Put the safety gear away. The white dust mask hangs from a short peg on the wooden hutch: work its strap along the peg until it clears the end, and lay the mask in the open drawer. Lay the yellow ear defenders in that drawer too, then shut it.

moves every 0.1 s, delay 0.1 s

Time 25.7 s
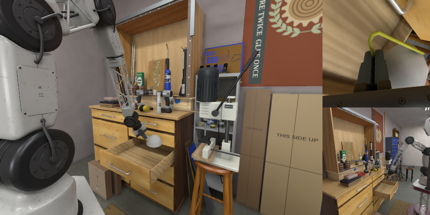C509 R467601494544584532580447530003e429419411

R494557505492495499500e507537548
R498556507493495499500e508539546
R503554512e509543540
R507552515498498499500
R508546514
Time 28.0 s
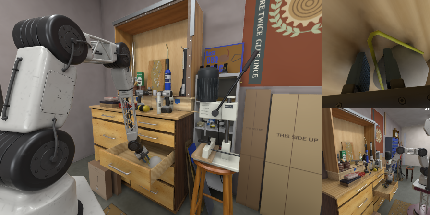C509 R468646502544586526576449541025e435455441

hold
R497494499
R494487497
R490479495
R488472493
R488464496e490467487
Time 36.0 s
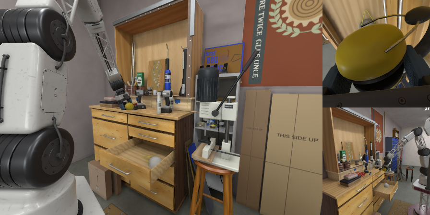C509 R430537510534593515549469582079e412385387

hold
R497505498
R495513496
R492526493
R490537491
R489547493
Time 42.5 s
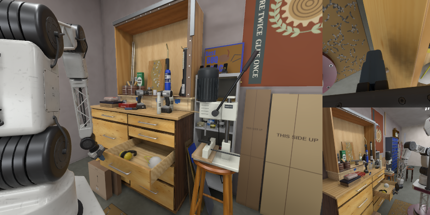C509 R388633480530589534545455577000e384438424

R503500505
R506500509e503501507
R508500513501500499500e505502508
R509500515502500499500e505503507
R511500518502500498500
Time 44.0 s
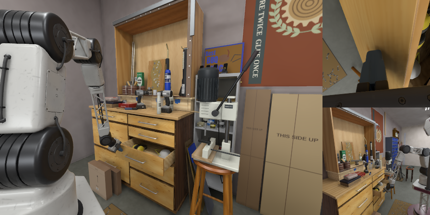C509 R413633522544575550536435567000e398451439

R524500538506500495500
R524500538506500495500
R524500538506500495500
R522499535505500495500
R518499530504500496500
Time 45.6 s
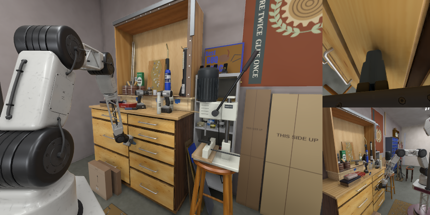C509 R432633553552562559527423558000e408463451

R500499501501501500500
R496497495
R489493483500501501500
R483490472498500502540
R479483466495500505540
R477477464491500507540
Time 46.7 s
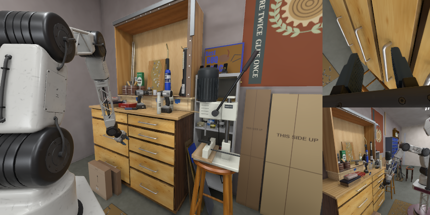C509 R417617529540579546539440570060e403437435

R494493492496500503527
R498497496
hold
hold
hold
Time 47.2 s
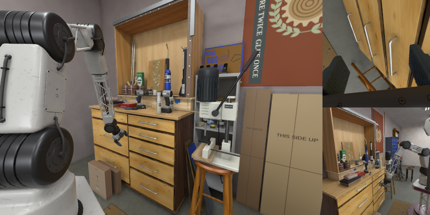C509 R415614525537583542541445573094e403433434

hold
hold
hold
hold
hold
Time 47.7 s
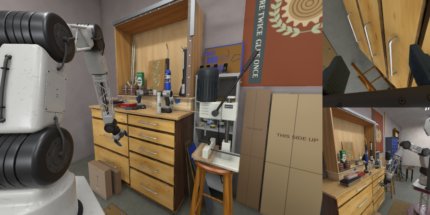C509 R415614525537583542541445573094e403433434

hold
hold
hold
hold
hold
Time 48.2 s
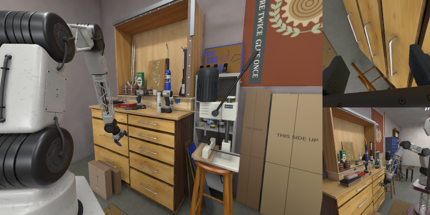C509 R415614525537583542541445573094e403433434

done
